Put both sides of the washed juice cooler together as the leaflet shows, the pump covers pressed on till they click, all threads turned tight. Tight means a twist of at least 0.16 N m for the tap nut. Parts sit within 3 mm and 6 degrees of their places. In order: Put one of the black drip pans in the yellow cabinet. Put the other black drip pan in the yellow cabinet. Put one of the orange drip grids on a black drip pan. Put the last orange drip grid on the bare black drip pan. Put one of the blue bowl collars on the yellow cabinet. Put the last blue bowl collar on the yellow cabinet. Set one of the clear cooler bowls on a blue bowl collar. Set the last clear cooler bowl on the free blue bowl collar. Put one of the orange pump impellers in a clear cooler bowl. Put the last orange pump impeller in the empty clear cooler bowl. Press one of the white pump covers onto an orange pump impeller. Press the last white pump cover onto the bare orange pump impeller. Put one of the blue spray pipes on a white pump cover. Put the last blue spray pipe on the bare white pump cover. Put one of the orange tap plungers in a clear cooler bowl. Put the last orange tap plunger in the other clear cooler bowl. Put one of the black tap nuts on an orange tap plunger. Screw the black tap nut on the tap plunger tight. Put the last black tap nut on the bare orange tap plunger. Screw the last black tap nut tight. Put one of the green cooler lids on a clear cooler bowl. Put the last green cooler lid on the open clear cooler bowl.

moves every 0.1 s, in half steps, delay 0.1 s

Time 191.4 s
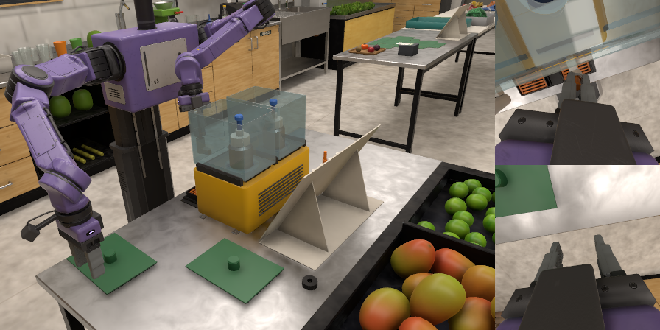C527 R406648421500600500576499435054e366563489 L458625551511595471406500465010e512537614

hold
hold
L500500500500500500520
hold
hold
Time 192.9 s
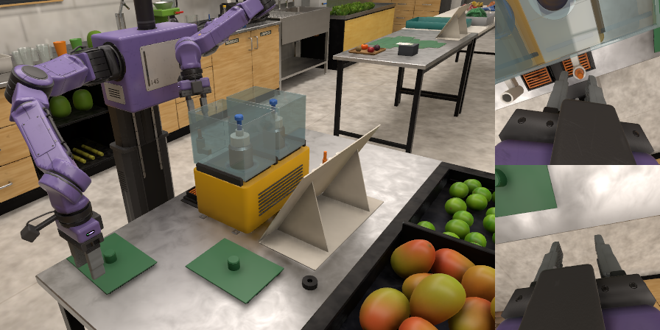C527 R406648421500600500576500435054e366563489 L460610555511595471406500465030e515529626

L569412591e536488648
L586422590e534508656
L603436583e531528657
L619448573e525546651
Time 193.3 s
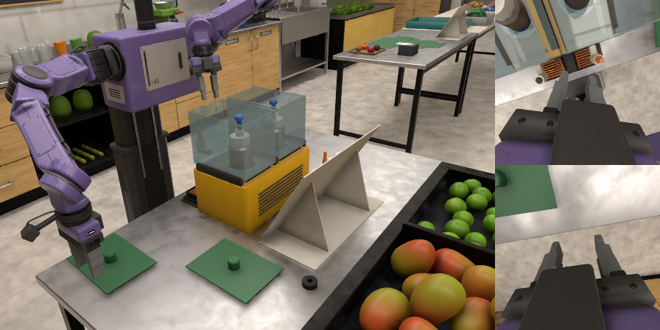C527 R406648421500600500576500435054e366563489 L471596568511595471406500465030e521529650

L630460564e517558639
L637472555e509564621
L643482549e504568609
L645490546e498566594
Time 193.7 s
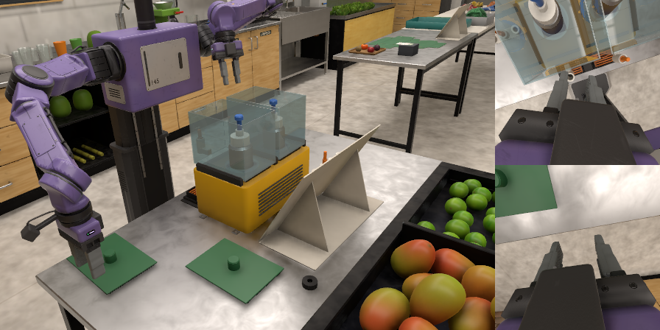C527 R406648421500600500576500435054e366563489 L491589578510595471406499465030e524539671

L646498545503498500500e495562580
L646510545e492560567
L642528541
L636548535
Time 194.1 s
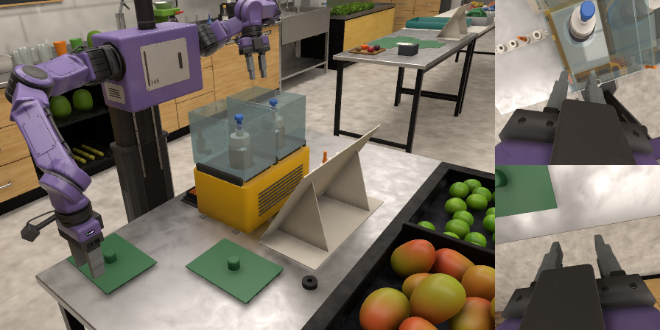C527 R406648421500600500576499435054e366563489 L514589584510595471406499465030e523548683

L626572529
L616592521
L608606516501500498500
L601616511
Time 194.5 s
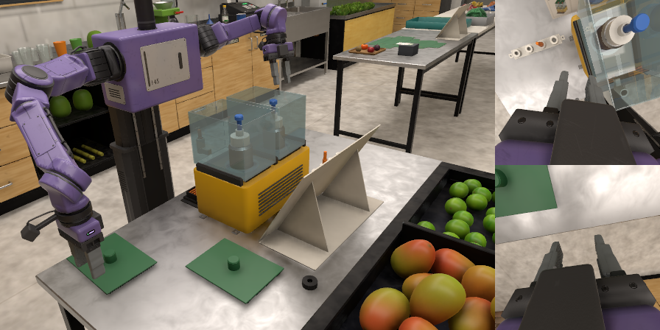C527 R406648421500600500576499435054e366563489 L533599588510595472406499465030e523555687

L596620509
L593624506501500498500
L591626505e514530481
L588628505e518532470
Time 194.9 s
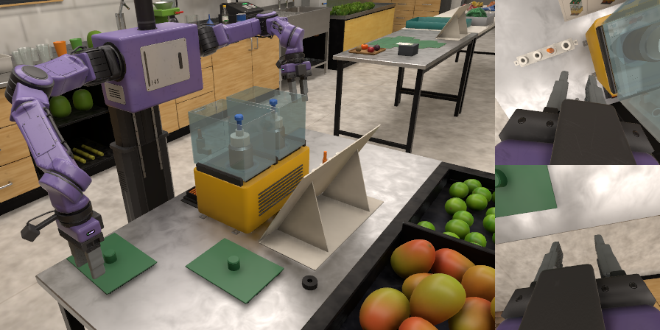C527 R406648421500600500576499435054e366563489 L548617588509596472406499465030e524559685

L584630504e519534466
L582630502e521536457
L575624502
L566614504
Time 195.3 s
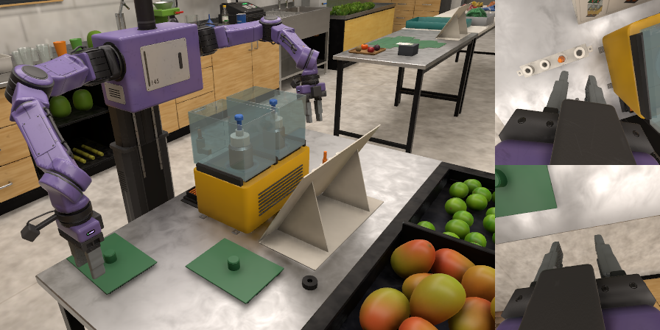C527 R406648421500600499576499435054e366563489 L561637588509596473406499465030e527565679

L550596503
L534578503
L520554501
hold
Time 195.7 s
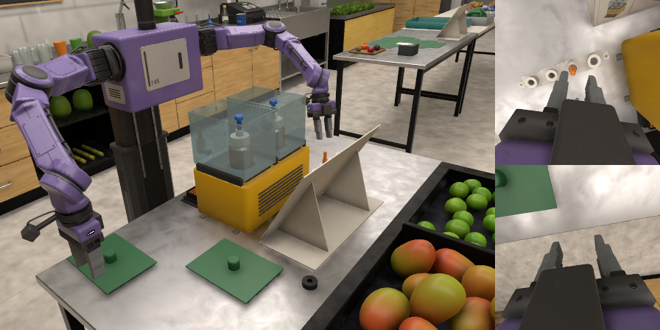C527 R406648421500600500576499435054e366563489 L568651588510596472406499465030e529568673

hold
hold
hold
hold
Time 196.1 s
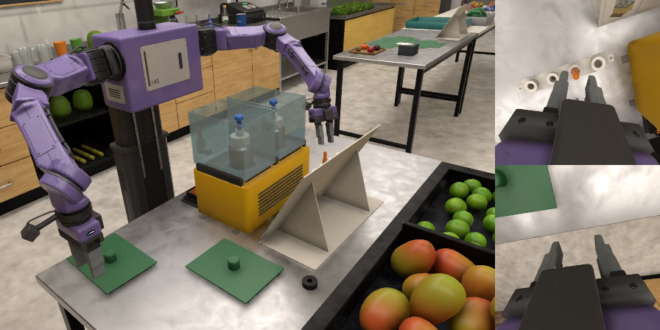C527 R406648421500600500576499435054e366563489 L569654588510596472406500465030e529569673

L500512500
L500526500
L502544501
L502556501
L502558501
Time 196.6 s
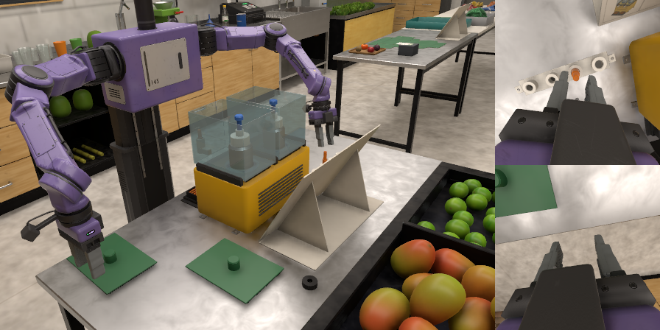C527 R406648421500600500576499435054e366563489 L569658588510596473406500465030e530570671

L499552502
L500540500e501520490
L499532502
L500520500
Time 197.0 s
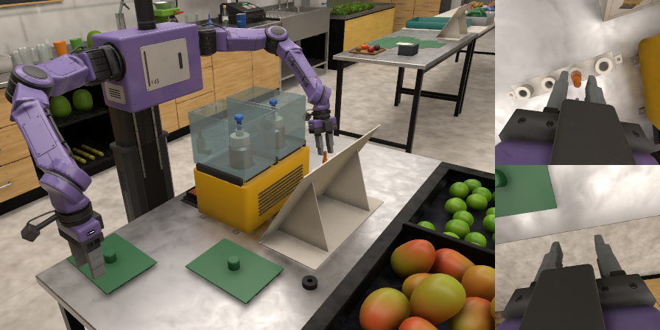C527 R406648421500600500576499435054e366563489 L569666588510596473406500465030e530573669

hold
hold
hold
hold
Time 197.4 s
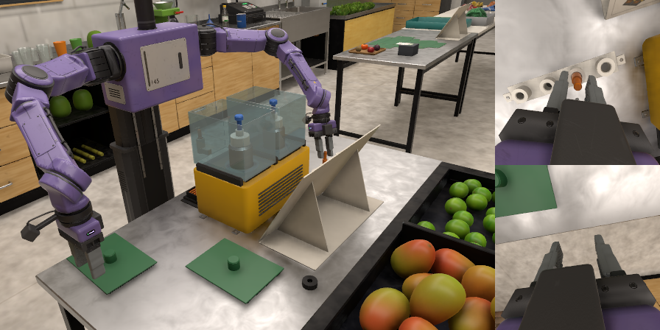C527 R406648421500600500576499435054e366563489 L569668588510596472406500465030e530574668

L499500502500500500470
hold
hold
L500500500
L500492500
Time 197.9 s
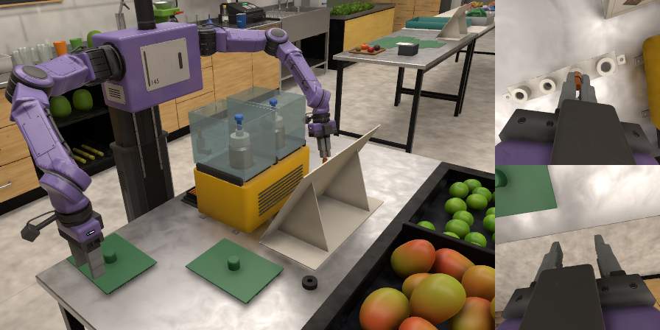C527 R406648421500600500576499435054e366563489 L569668589510596472406500465010e530574668

L500480500
L500466500
L500452500
L497432500
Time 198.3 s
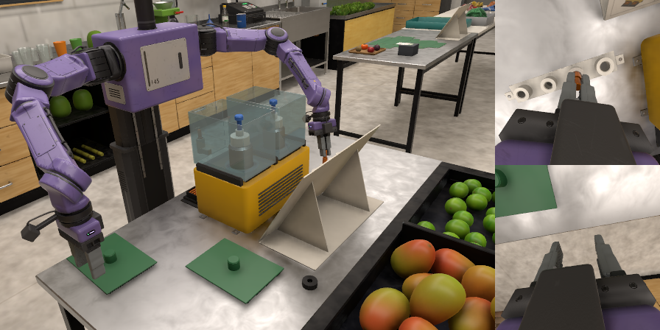C527 R406648421500600500576500435054e366563489 L569665588510596472406500465010e530572670

L493408499500498500500
L484386500500496500500e490464539
L473372501500492500500e485462545
L460366500500492500500e485464542
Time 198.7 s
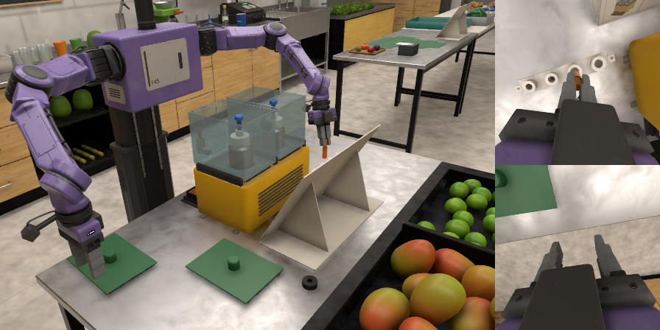C527 R406648421500600500576500435054e366563489 L568651588511595472407500463010e528567675

L450368499502490501500e483464541
L439382497502492501500e483468538
L428408498502492501500e484476534
L422442499502494501500e488488526
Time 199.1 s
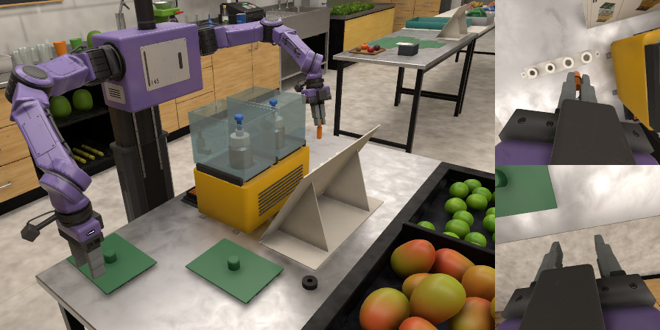C527 R406648421500600500576500435054e366563489 L560631588512595473409500459010e526562682

L425476498502494501500
L440506499
L459526499
L477530499
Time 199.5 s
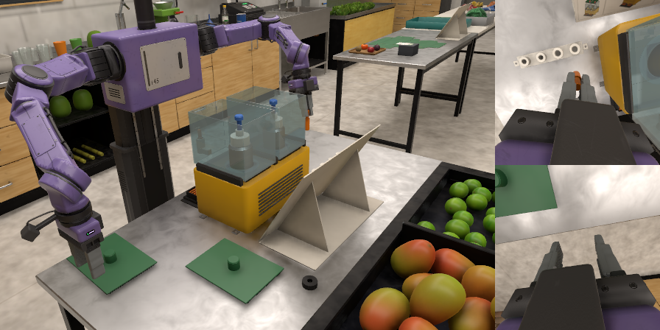C527 R406648421500600500576499435054e366563489 L549627588513596474410500456010e525562684

hold
hold
hold
hold
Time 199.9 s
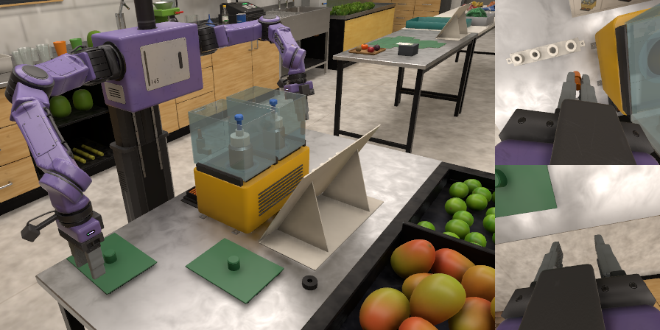C527 R406648421500600500576499435054e366563489 L547630588513596474410500456010e525562684

hold
B500500501
B501500508
B503500521
R503500500 B505500537
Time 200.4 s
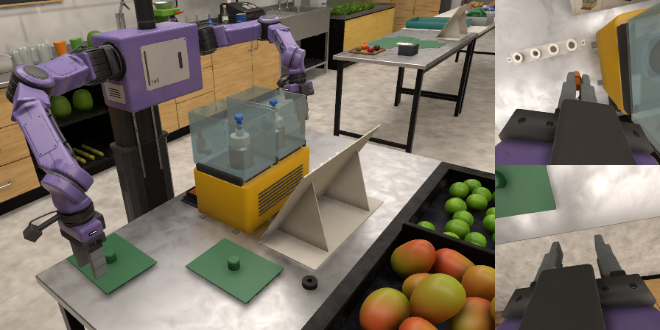C527 R411648421501600500577499437054e369563488 L548630591514596474411500454010e524562686

R507498501 L503502503 B507500551
B509500562
R506498502 L502502504 B511501570
B511501575
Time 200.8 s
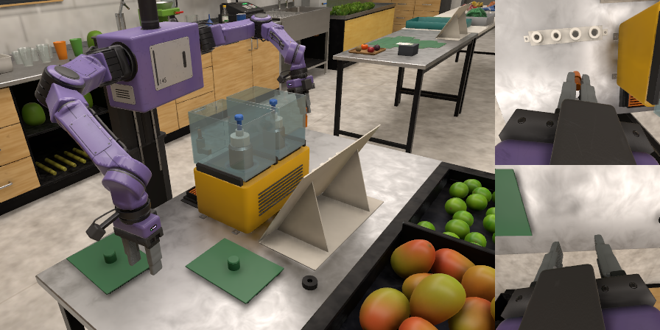C527 R448648423501600500587499451054e395563481 L554630614518596477420500440010e513562703

L500500503 B511501576
B511501574
B511501569
B509500560
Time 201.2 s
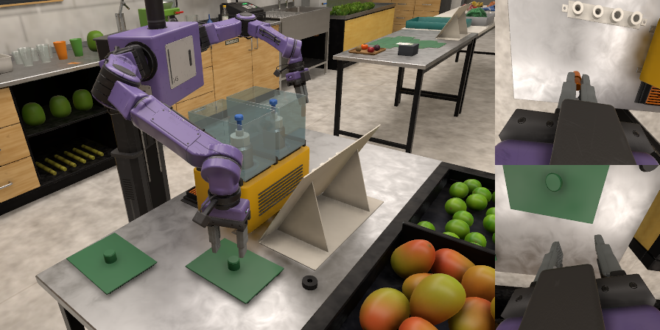C527 R493648434500600500596500470054e429563480 L555631643522596481435500424010e496562722

B507500549
B505500535
R494500498 L497498497 B503500521
L498498496
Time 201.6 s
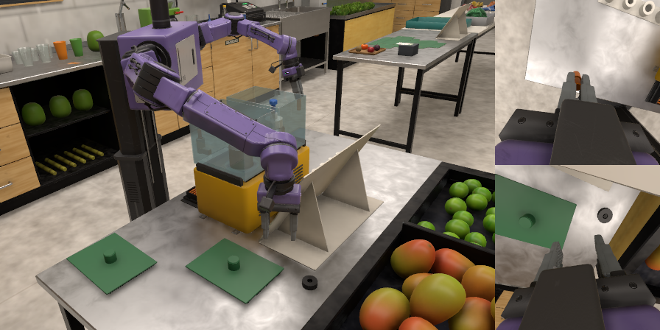C527 R514648443500600500598500481054e446563482 L553631658524596483444500417010e486562730

R494500495
R497500497
hold
hold
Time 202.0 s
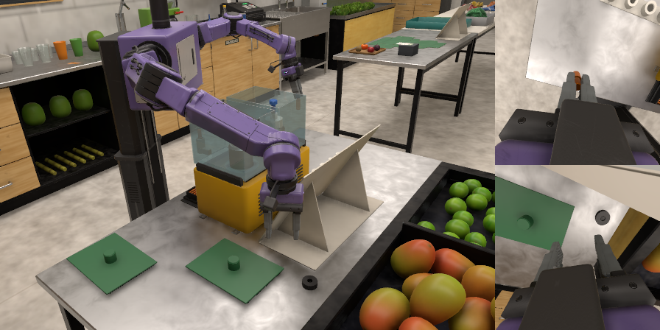C527 R514648443500600500598500481054e445563482 L553630658524596484444500417010e486562730

hold
R500504500 L500504500
R498516499e500516500 L500516500e500516500
R498534499e500534500 L500534500e500534500
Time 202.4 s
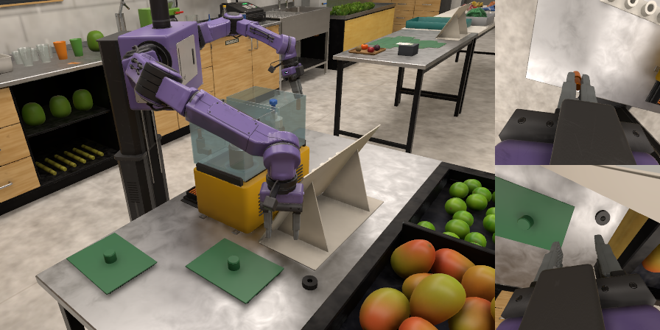C527 R514648443501600500598499481054e445563482 L553631658524596484444500417010e487562730

R500552500e500552500 L500552500e500552500
R502560501e500560500 L500560500e500560500
R502560501e500560500 L500558500e500560500
R500548500e498550499 L500546500e497550500
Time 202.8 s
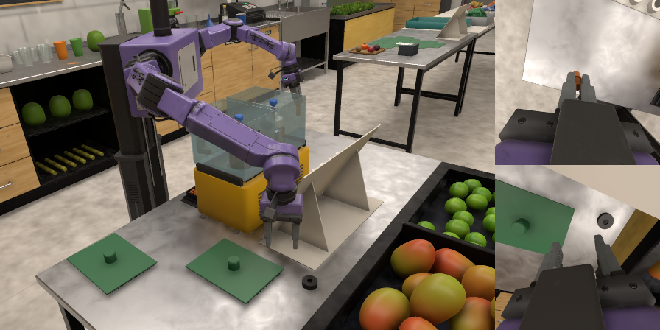C527 R514657443500600500598500481054e445572482 L553640658524596484444500417010e487571730

L500528500e500532500
hold
hold
hold
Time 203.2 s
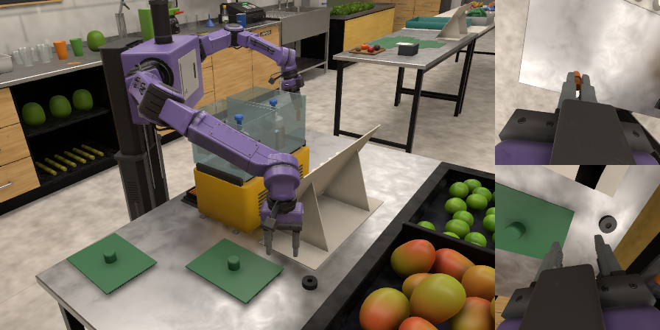C527 R514660443501600500598499481054e445575482 L553643658524596484444500417010e487575730

hold
hold
L488494490
L474486478
L453474457
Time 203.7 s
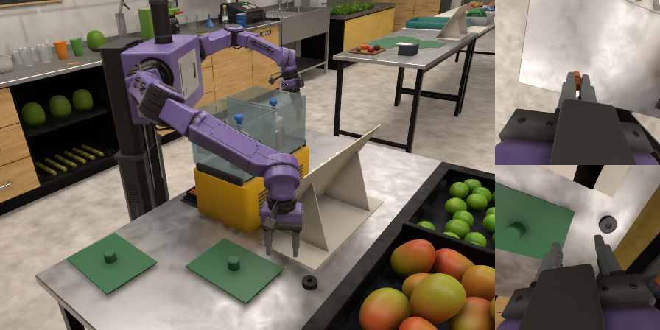C527 R514661443500600500598500481054e445575482 L553643657524596484444500417010e486575730

L436464439
L423452423
L416444414
L411440410
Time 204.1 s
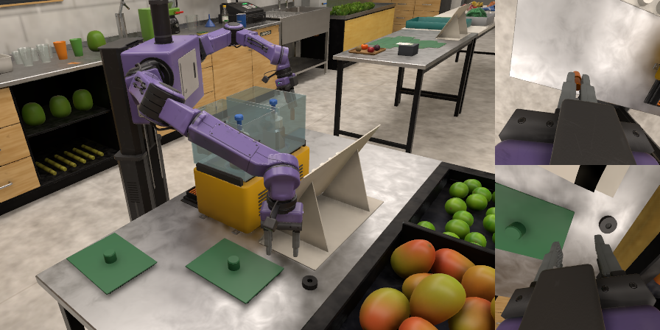C527 R514661443500600500598500481054e445575482 L543637648524596484444500417010e488571728

L410438409e532464469
L410436409
L411436407500502500500
L409436406
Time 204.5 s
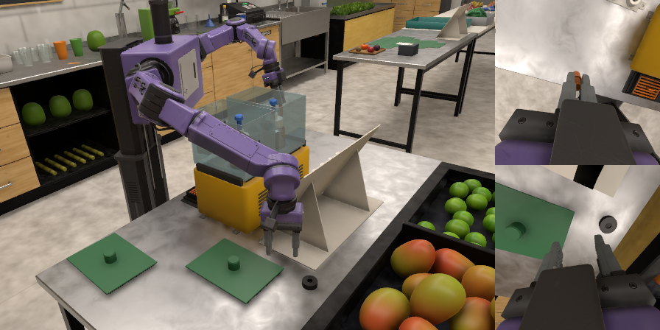C527 R514661443500600500598500481054e445575482 L529627634525596484444500417010e493565722

L409436406
L408436408e537428424
L407438409e532426414
L407440406499502502500e527424404
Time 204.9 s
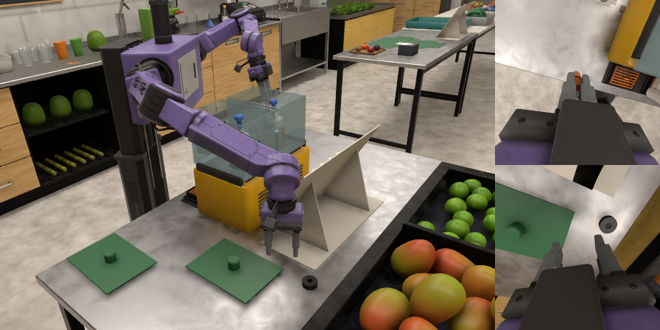C527 R514661443500600500598500481054e445575482 L515617620525596484444501417010e499553710

L409444403e521422394
L411450394e514424383
L415456390e508430375
L421466387e503438368
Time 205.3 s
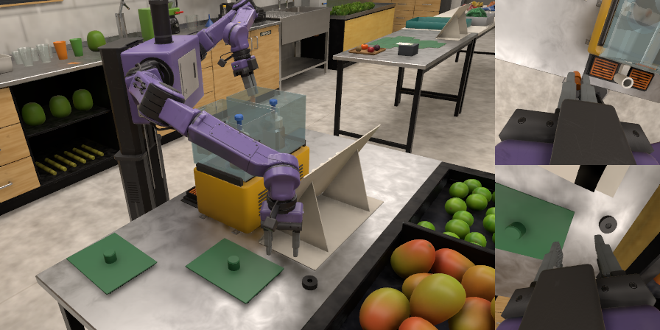C527 R514661443500600500598499481054e445575482 L500609605525596484443501418010e501541693

L427478389e498450371
L436498403e497468384
L449518422e498484401
L466532447e503498429
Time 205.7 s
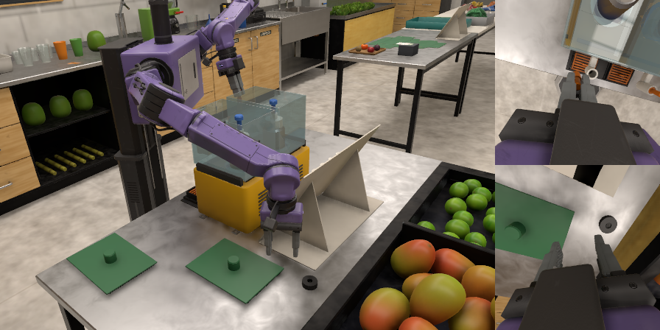C527 R514661443501600500598499481054e445575482 L489606589524596484443501418010e501534674

L481536467e506506453
L493528483
L498516493
hold
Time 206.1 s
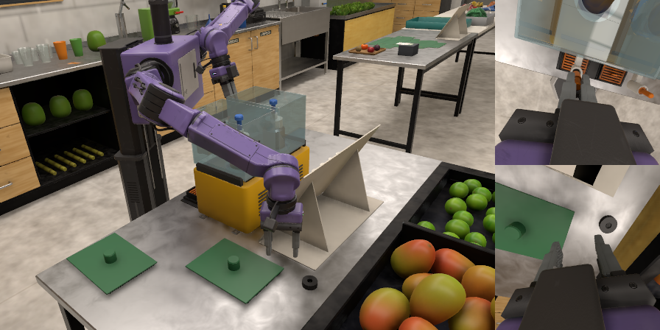C527 R514661443501600500598499481054e445575482 L486611584524596483443500418010e501535668

hold
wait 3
L499502502
L499506502
L499510502
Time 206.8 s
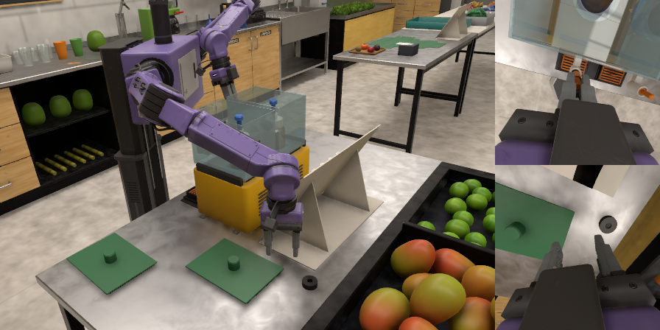C527 R514661443500600500598499481054e445575482 L486611584524596483443500418010e502535668

L499514502
L500514500
L500514500
L500514500
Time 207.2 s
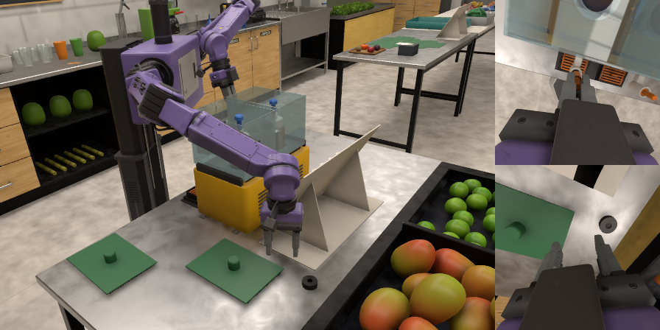C527 R514661443500600500598499481054e445575482 L486614584524596483443500418010e502536667

L500514500
L499516502
L499516502
L500516500
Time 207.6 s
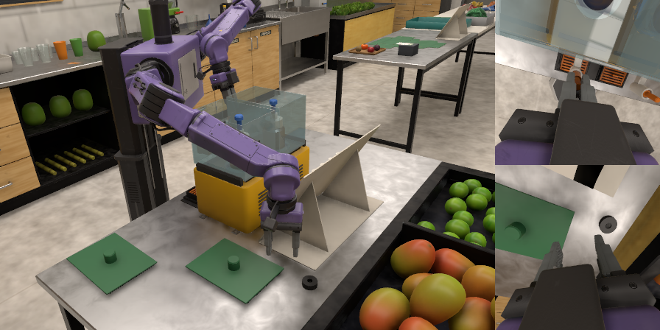C527 R514661443500600500598499481054e445575482 L486616584524596483443500418010e502536666

L500514500
L500514500
L499514502
L499516502e507510495
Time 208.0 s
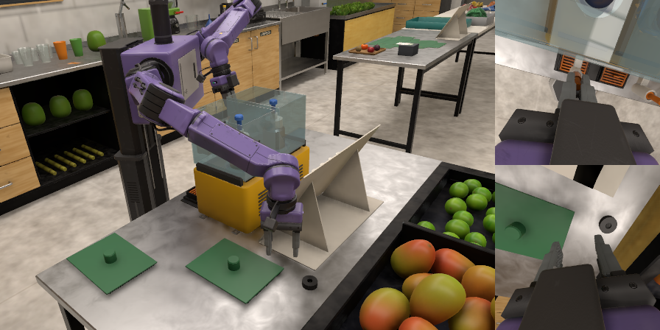C527 R514661443500600500598499481054e445575482 L486618584524596483443500418010e503537666

L500516500e507512495
L500516500e507510495
L500514500e505508497
L500514500
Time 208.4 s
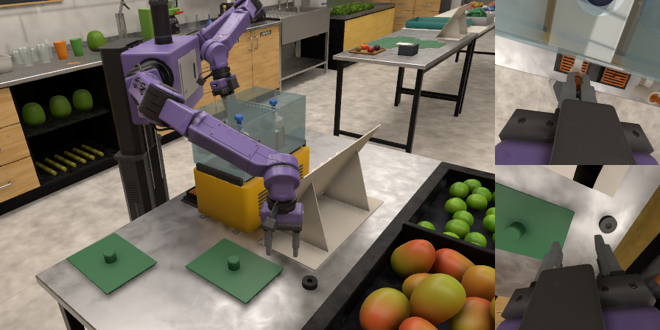C527 R514661443500600500598499481054e445575482 L486621584524596483443500418010e504538665

L499514502
L499514502
L500514500
L500514500
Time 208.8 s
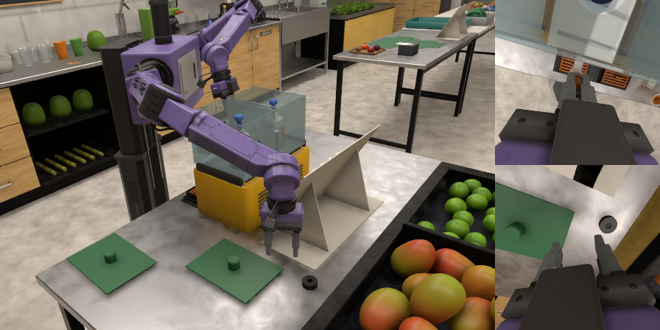C527 R514661443500600500598499481054e445575482 L485623584524596483443500418010e504539664

L500516500
L500514500
L500510500
hold
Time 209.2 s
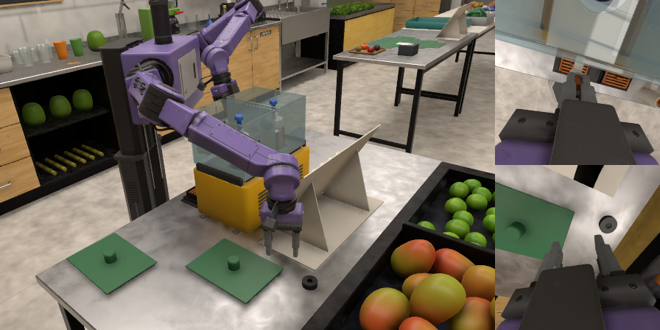C527 R514661443500600500598499481054e445575482 L486625584524596483443500418010e504540663

L500500500
hold
hold
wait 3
L500500503500500500515
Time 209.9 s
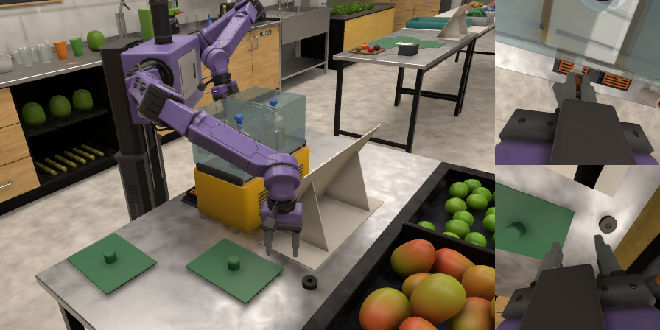C527 R514661443500600500598499481054e445575482 L486625584524596483443500418010e504540663

hold
hold
hold
L500498500
R509500502503508500500 L500484500
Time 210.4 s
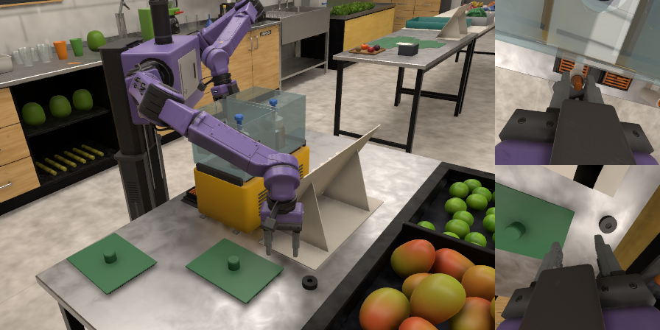C527 R514661443500600500598499481054e445575482 L486625584524596483443500418025e504540663

R517498504506518500500 L500464500
R526498507510534498500 L502442504
R528498508514546496500 L507424514e485476542
R529498506518558492500 L520416535e487480570
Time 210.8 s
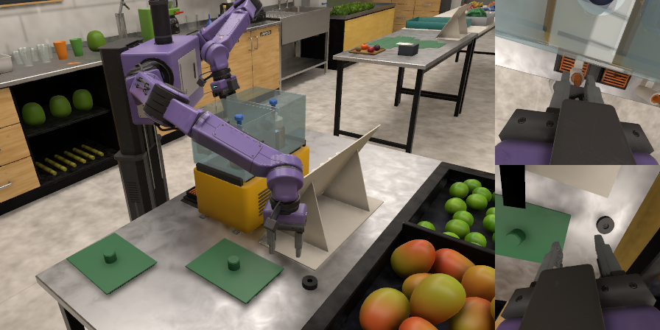C527 R517660443502600504595500467054e449576483 L486618584524596483443500418025e502536667

R529500504519564490500 L534412558e486490599
R530500502519568487500 L549418584e485500624
R530502499519570487500 L559424603e479512641
R530502496519570484500 L565432614e473524648
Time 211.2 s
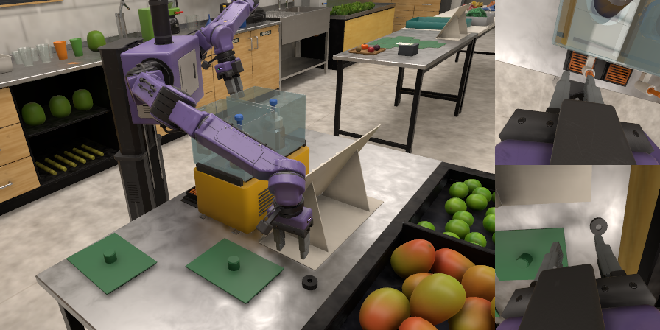C527 R521661444510599512577500436054e452579484 L492605595524595483443499418025e500536684

R526506494516570482500 L567440621e464536646
R526508491514570481500 L570444624e456544639
R523510488513570479500 L570448624e450550631
R523510486510570479500 L572448625e445554619
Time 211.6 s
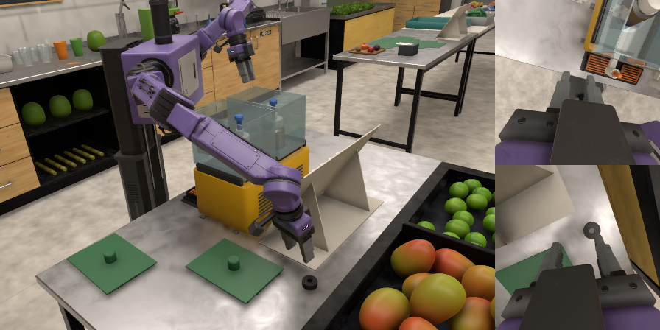C527 R526662442525596513548500412054e450579483 L503595613524595482443499418025e495542707

R522512484508570478500 L572450625e443558606
R520512483507570477500 L572450628e442558592
R520512483504568477500 L572452628e444558581
R517514483503562479500 L572452628
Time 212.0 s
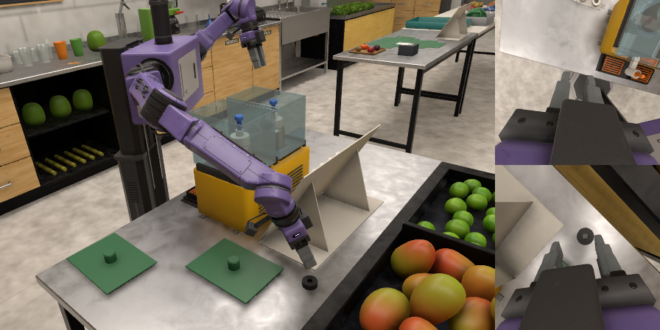C527 R529664440539592504512500401054e445578481 L515587632524595482443499418025e486551723

R516516485501556480500 L573452626
R512518486500546484500 L573452626
R509520489499536489500 L573452626
R507516492499522492500 L573454626
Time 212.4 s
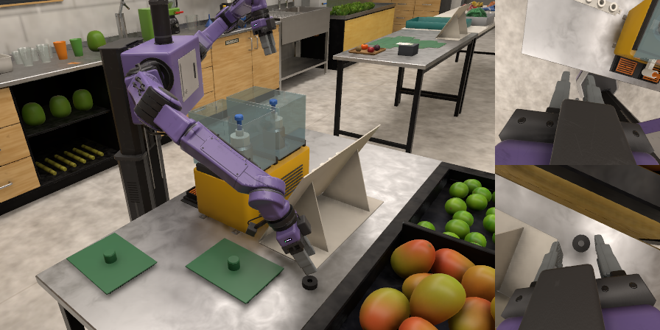C527 R531667437547588493484500401054e443577481 L526580651524595482443499418025e479558731

L573456626
L573460629
L575464631
R498500499 L575474631
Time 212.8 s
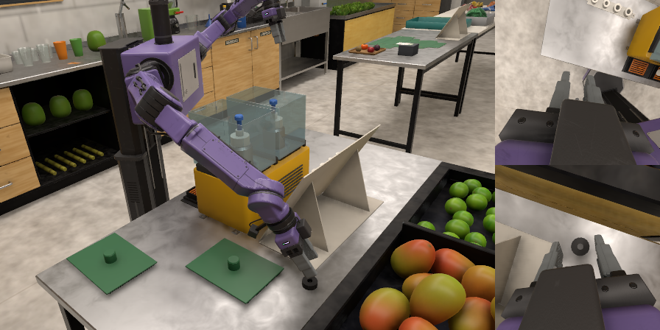C527 R531668437549587490480500402054e443577481 L538573671524596482442499418025e475562734

L575486631e498518506
L568504620
L560522605
L544534578
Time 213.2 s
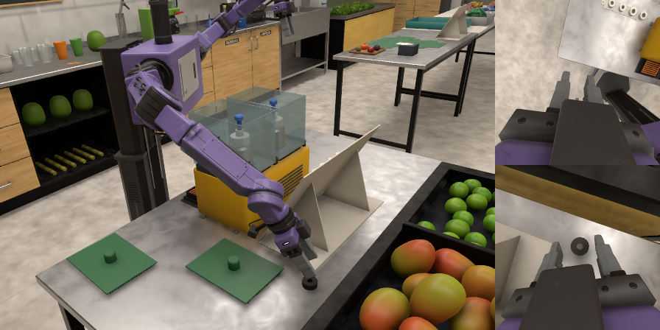C527 R531668437549587490480500402054e443577481 L549572689524596482442499418025e475564735

L528540550
L513532527
hold
hold
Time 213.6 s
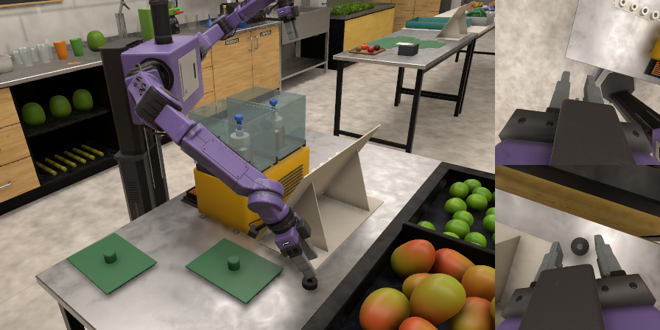C527 R531668437549587490480500402054e443577481 L553577695524596483443500418025e474567736

L502502501
hold
hold
R500512500
R499524502500502500500
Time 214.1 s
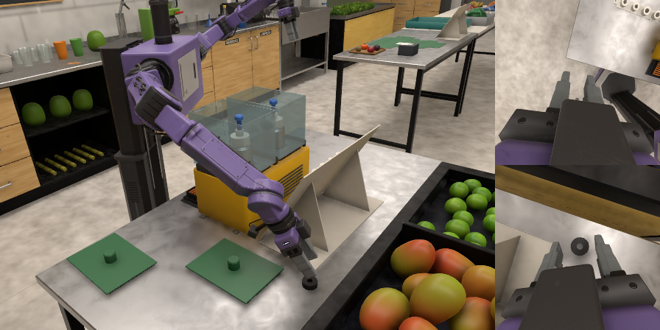C527 R531668437549587490480500402054e443578481 L553577696524596483443500418025e474567736

R499540502
R499552502
R500552500
R500548500
